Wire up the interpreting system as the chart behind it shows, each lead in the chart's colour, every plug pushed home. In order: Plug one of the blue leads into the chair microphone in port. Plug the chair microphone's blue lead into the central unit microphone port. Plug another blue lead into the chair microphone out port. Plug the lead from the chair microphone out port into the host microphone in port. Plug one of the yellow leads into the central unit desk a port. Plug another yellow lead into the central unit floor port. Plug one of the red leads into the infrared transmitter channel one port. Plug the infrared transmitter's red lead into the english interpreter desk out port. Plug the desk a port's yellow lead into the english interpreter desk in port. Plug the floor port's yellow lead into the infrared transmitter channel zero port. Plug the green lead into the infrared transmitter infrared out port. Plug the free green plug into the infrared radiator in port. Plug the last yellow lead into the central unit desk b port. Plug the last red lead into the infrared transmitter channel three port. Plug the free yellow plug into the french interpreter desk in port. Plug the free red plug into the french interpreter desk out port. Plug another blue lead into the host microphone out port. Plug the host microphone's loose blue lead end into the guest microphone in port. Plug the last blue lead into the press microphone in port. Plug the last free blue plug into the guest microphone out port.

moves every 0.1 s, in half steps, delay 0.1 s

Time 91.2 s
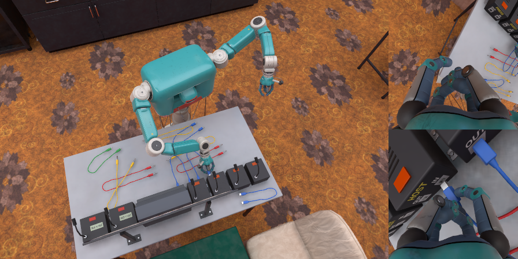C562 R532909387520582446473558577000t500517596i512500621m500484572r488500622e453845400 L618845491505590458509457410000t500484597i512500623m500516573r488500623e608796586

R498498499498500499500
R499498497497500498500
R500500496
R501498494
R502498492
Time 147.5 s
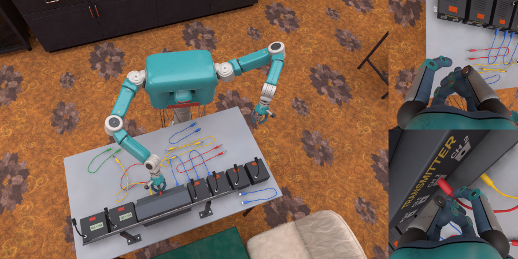C562 R459889351514586451477551583000t500517596i509500622m500484570r493500620e399822421 L601844441488590459473457414000t500483596i512500623m500516569r488500623e628797533

Ri505500500r493500501
Ri500500501r498500502
Ri498500501r501500502
Ri496500501r503500501
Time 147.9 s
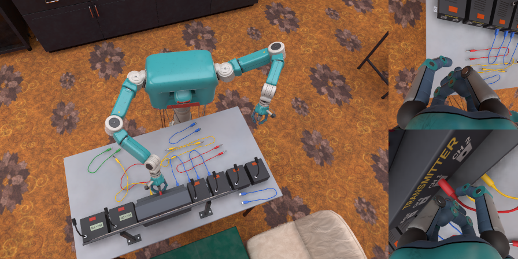C562 R459889350514586451477551583000t500517596i515500621m500484570r486500621e399822421 L601845441488590459473457414000t500483596i512500623m500516569r488500623e628797533

Ri497500501r502500501
hold
hold
R494474515
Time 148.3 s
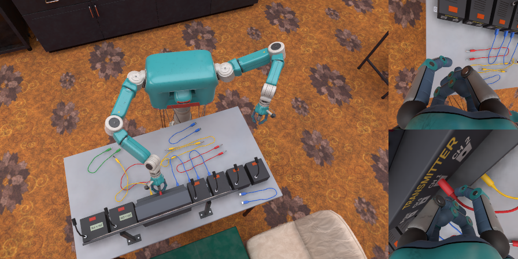C562 R459889350514586451477551583000t500517596i512500623m500484569r488500623e399822421 L601845441488590459473457414000t500482596i512500623m500516569r488500623e628797533

R491452535
R497444566
R505454594e459454519
R515474613
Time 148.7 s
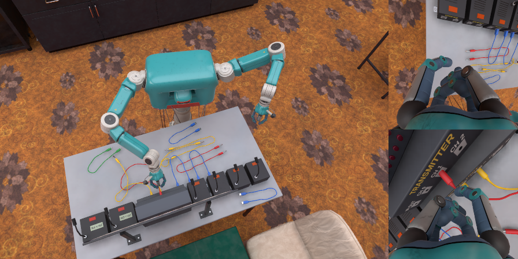C562 R458882358514586451477551583000t500517596i512500623m500484569r488500623e393817423 L601845441488591459473457414000t500483596i512500623m500516569r488500623e628797533

R524496622
R528508623
R527510615
R524510594e515500494
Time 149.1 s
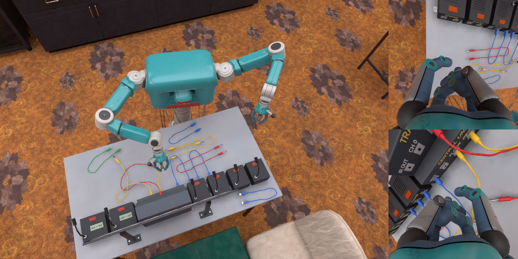C562 R463880383514586450477552582000t500517596i512500623m500484569r488500623e388812426 L601845441488590459473457414000t500483596i512500623m500516569r488500623e628796533

R519506569e519500493
R509502538m500500507
hold
R500498502
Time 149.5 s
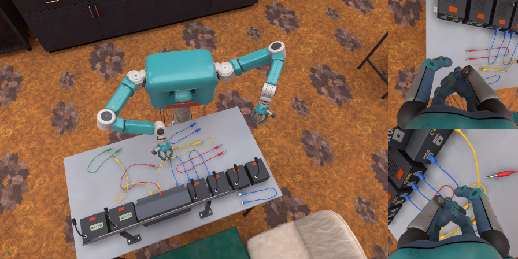C562 R467882398514586451477551583000t500517596i512500623m500484569r488500623e390813425 L601844441488590459473457414000t500483596i512500623m500516569r488500623e628796533

hold
hold
hold
B500500501
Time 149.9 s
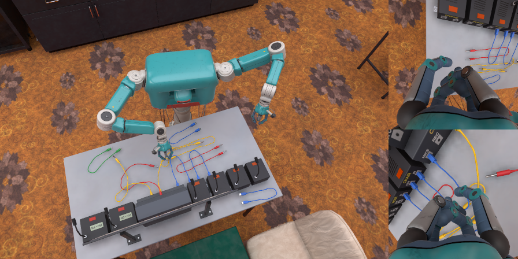C562 R467882398514586451477551583000t500517596i512500623m500484569r488500623e390813425 L601845441488590459473457414000t500483596i512500623m500516569r488500623e628796533

B500500505
B500500512
B500500520
B500501526
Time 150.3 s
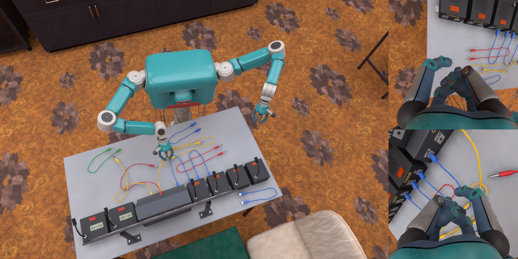C562 R469882398515586451475551582000t500517596i512500623m500484569r488500623e391813424 L602845443489591459475458413000t500482596i512500623m500516569r488500623e628796534

Lm500500506 B500502531
R502498500 L502498502 B500502536
B500503542
B500504548
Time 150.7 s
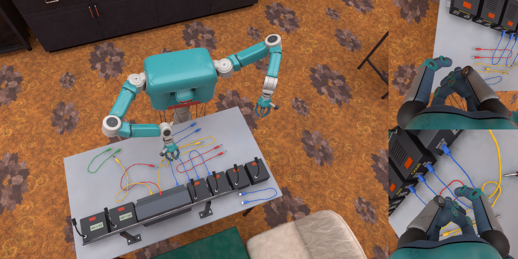C562 R479882397520586453468551580000t500517596i512500623m500484569r488500623e399813415 L608844455493590458483457411000t500483596i512500623m500516569r488500623e625796546

B500506552
B500507556
B500508561
R502498501 B500510565
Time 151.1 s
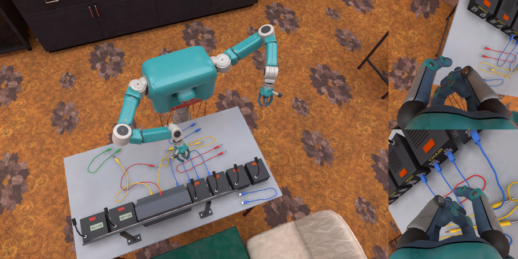C562 R497882396527586456456551573000t500518596i512500623m500484569r488500623e414813403 L614844474499590457498457410000t500482596i512500623m500516569r488500623e618796567

R502498501500498500500 L501498503 B500512568
B500514571
B501516574
B501518577
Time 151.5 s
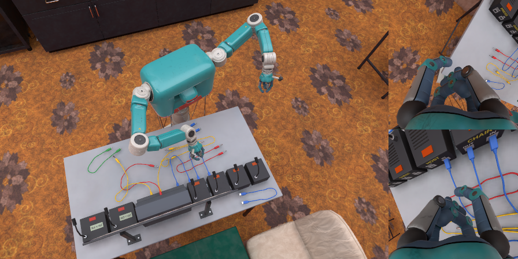C562 R520882401536586463441551562000t500517596i512500623m500484569r488500623e437813390 L619844501508590458517457411000t500482596i512500623m500516569r488500623e603796592

B502520577
R500498500 B502522580
B503524583
B504526581
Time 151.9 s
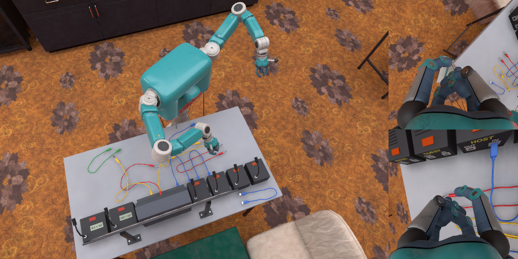C562 R546882411543586473427551546000t500518596i512500623m500484569r488500623e467813381 L617844533518590461538457418000t500483596i512500623m500515569r488500623e579796616

L501498502 B505528579
B505531573
B505533567
B504535565
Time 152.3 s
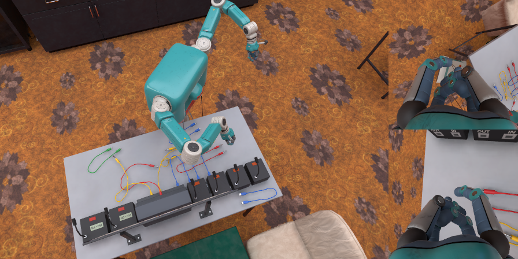C562 R572882430549586486418551524000t500518596i512500623m500484569r488500623e504813379 L607844566528590468559457431000t500482596i512500623m500516569r488500623e547796636

Rm500500507 B504537564
B503539563
L500498500 B503542561
B502544557
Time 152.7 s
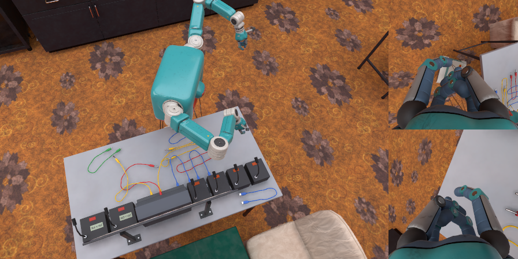C562 R590882451551586498414551503000t500517596i512500623m500484569r488500623e538813385 L591844592535590476574457447000t500483596i512500623m500515569r488500623e517796645

B502546554
L500498500 B501548549
B501550545
B500552541
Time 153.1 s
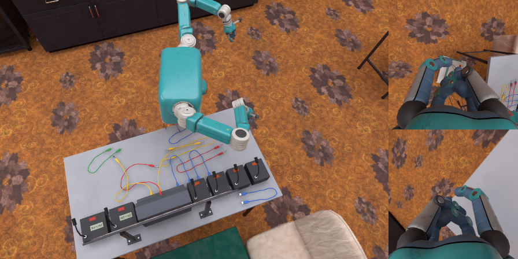C562 R603882473550586509415551485000t500518596i512500623m500484569r488500623e566813398 L574845610539590484583457464000t500482596i512500623m500515569r488500623e489796647

B500553537
B499555532
B499557527
B498558523
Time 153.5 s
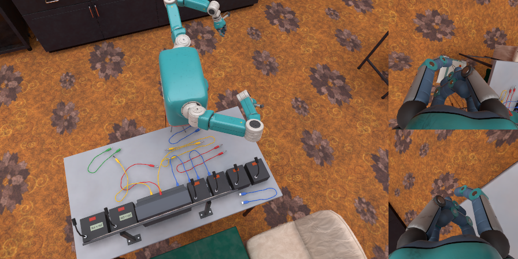C562 R609882490548586517419551472000t500517596i512500623m500484569r488500623e585813411 L558845622541590490588457478000t500482596i512500623m500516569r488500623e467796644

L502498500 B498560518
R499498498500502500500 B497561513
B497562507
B496563504
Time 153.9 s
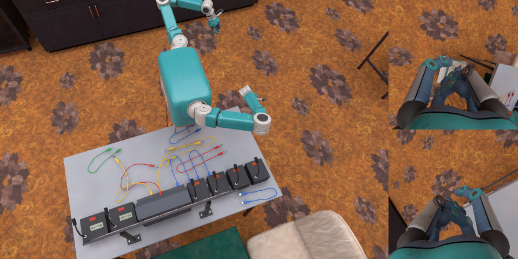C562 R612882500547586521421551465000t500518596i512500623m500484569r488500623e596813421 L550845627542590494589457486000t500482596i512500623m500515569r488500623e456796641

R498496499 B496563503
B495563502
B490563502
B479563509
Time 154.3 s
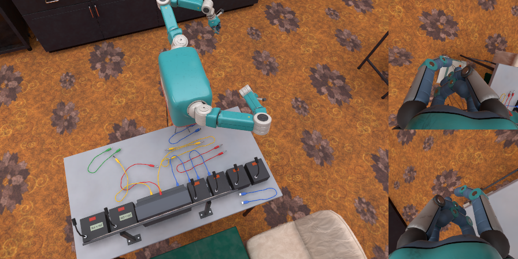C562 R611882498547586520421551467000t500518596i512500623m500484569r488500623e597813421 L552845626542590493589457484000t500482596i512500623m500516569r488500623e456796641

B466560523
B455559524
B446558524
B439557525
